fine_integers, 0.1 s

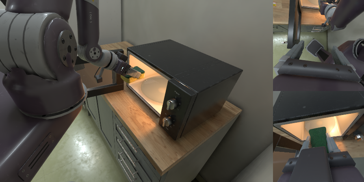R 412 -291 221, 60 -56 -58, -68 -73 0, 51. L 283 -25 400, 8 -43 -90, -83 -52 17, 94. Camera -142 -393 544, 79 12 -61, 19 -98 5
41190,-29086,22127,23505,-9193,12146,5111,28302,-2483,40032,24434,-12936,3948,9400

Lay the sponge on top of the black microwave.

41094,-28956,27339,23186,-9653,11964,4981,28208,-2453,40049,24435,-12937,3982,9400
